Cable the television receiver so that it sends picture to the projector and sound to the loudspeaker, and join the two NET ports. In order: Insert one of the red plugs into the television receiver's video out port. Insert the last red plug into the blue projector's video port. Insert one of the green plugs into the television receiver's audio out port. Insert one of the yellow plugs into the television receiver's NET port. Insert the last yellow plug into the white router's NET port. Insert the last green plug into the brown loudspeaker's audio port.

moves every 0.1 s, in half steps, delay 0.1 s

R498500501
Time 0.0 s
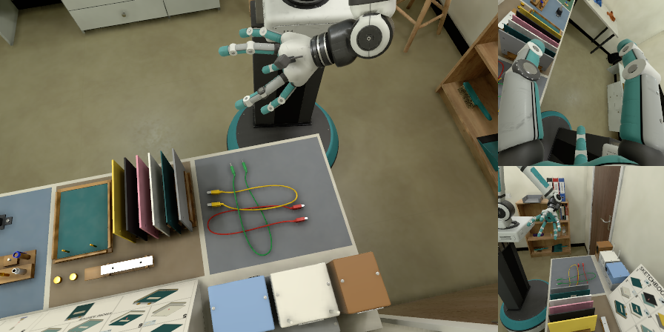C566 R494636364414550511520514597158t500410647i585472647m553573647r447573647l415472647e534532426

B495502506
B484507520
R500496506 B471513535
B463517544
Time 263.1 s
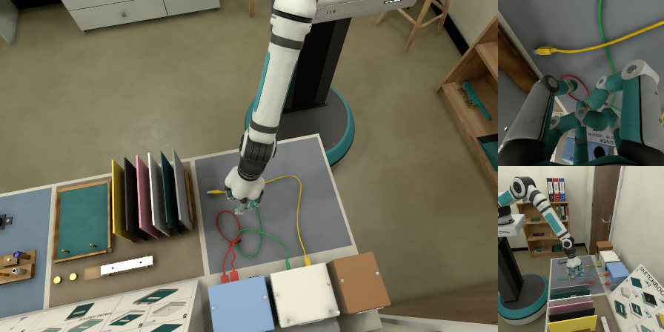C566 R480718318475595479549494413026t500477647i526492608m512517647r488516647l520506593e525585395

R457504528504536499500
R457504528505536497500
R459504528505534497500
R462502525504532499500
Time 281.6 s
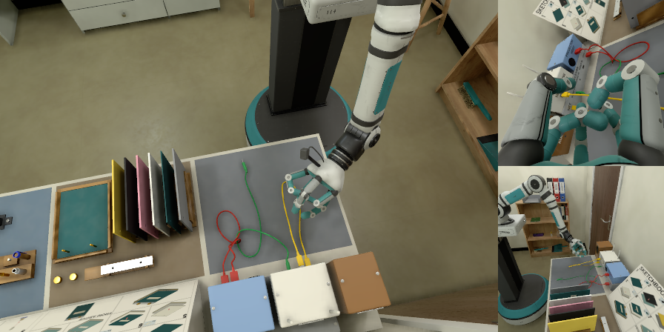C566 R523698305440540431540590517034t500473647i526492608m514520647r486520646l520506593e560580390

R494492492502496461500
R494492492502498461500
R491492493504500464500
R492492492506500464500
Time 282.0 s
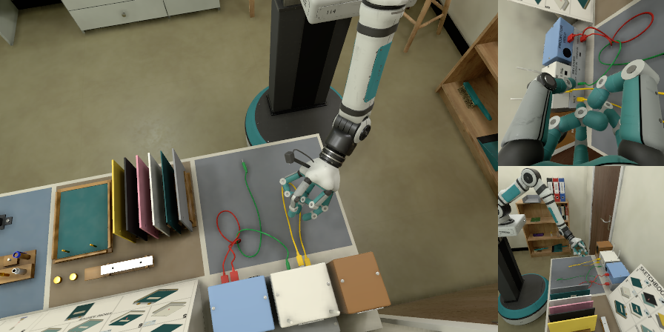C566 R523697303453555431561577519034t500473647i526492608m514520647r486520646l520506593e555574394

R492492492506500462500
R493492494506502462500
R494492492508504465500
R492492490510506465500
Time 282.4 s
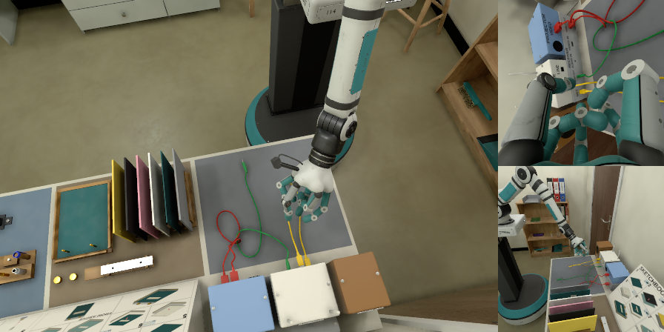C566 R522697301471571436582553521034t500473647i526492608m514520647r486520646l520506593e548568398

R492492490512506464500
R492492492514506464500
R492494492513504466500
R494494490513504466500
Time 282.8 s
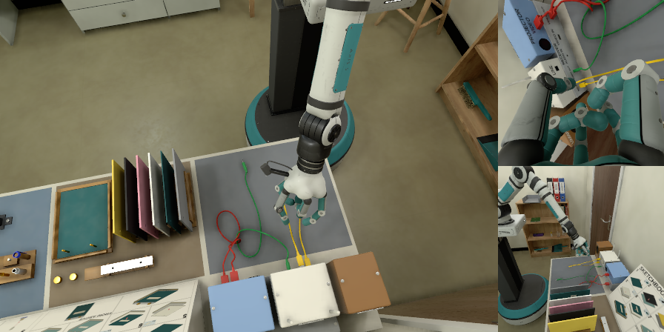C566 R521696298489582444594527521034t500473647i526492608m514520647r486520646l520506593e543568400

R495494488513504466500
R495500480513504468500
R499510466511504474500
R507526444506502485500
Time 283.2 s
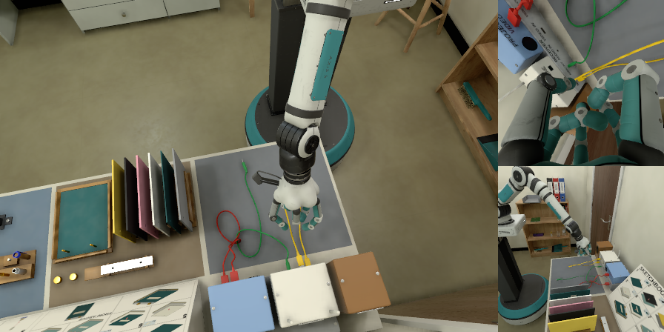C566 R520697293507588453598502519034t500473647i526492608m514520647r486520646l520506593e538574396

R513538429
R515538438
R510524455
R504510478
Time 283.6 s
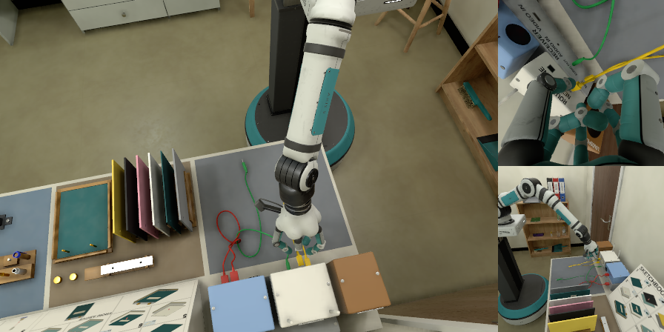C566 R523704281509588454598500519034t500473647i526492608m514520647r486520646l520506593e538586389

hold
hold
R501496502500500500500
hold
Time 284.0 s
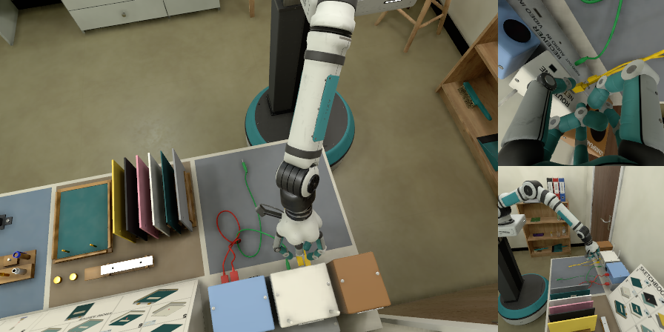C566 R523705279509588454598500519034t500473647i526492608m514520647r486520646l520506593e538589388

R501506498502500501500
R498518491506500502500
R499522489508500502500
R500518492
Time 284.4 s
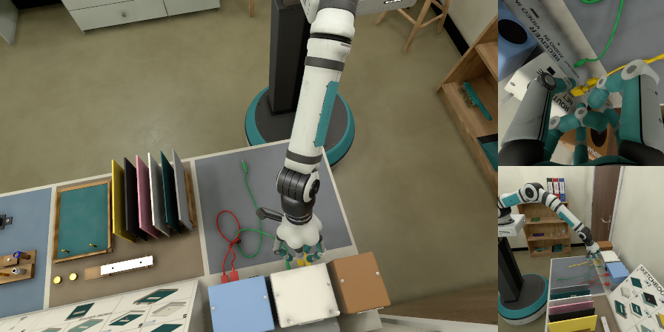C566 R523708277508590457598500519034t500473647i526492608m514520647r486520646l520506593e538594386

R501512496
hold
hold
hold
hold
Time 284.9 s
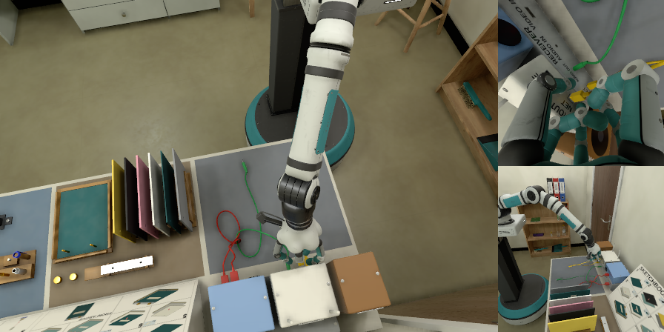C566 R523710277508590458598500519034t500473647i526492608m514520647r486520646l520506593e538596385

hold
hold
R501496502
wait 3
Rt500511501m496493500r504493500
Rt500513500
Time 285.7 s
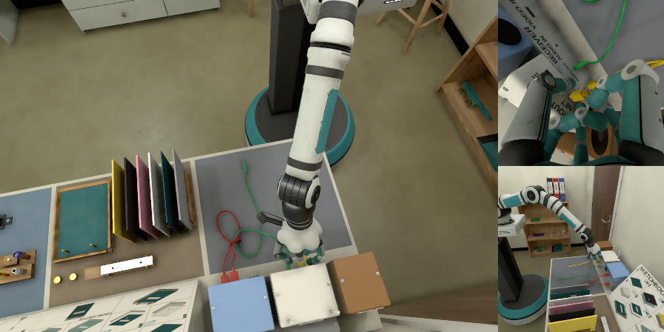C566 R523710277508590458598500519031t500475648i526492608m513519647r487519646l520506593e538595385

Rt500516498m496494500r504493500
Rt500520493m494492498r505493499
Rt500521490m493491497r506492498
Rt500523487r506492498
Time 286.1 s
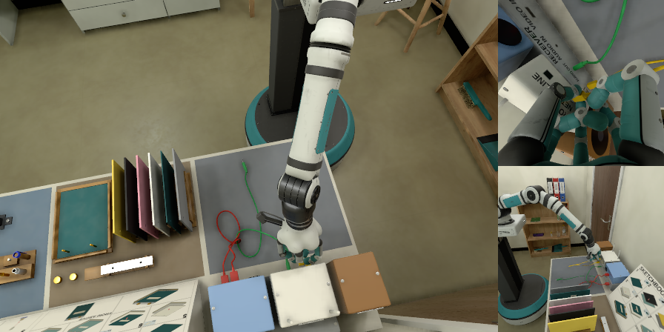C566 R523710277508590458598500519014t500489647i526492608m509514648r490514648l520506593e538595385

R502498501t500523485m494488495r507490496
Rt500522486m494487494r507489495
Rm495486493
Rr506488494
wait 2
R500500500501492498500
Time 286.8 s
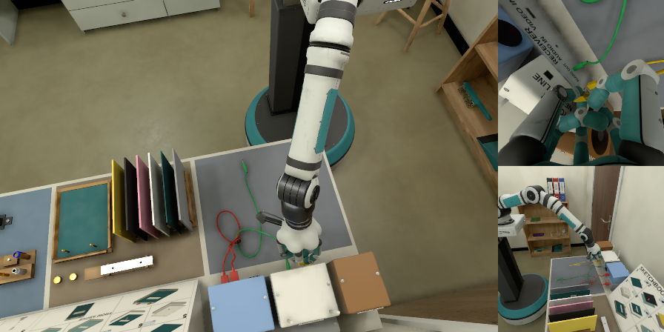C566 R523710277508590458598500519013t500491647i526492608m508516649r491515649l520506593e538595385

R498498499501486498500
R498498499501484498500
R499498498501484496500
R499498498502490492500
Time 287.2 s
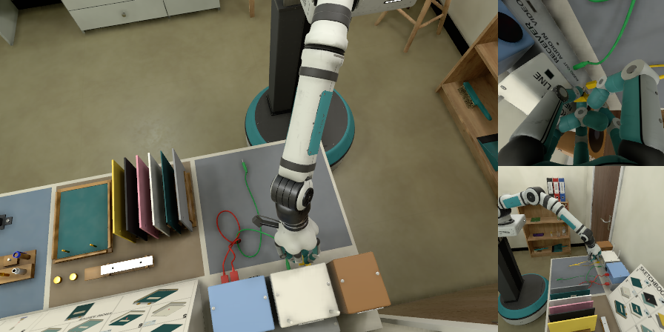C566 R523710277515590460595497530014t500492647i526492608m508517649r491515650l520506593e536598385

R501496496501496490500
hold
R504496495500500500500
R506496493497500510500
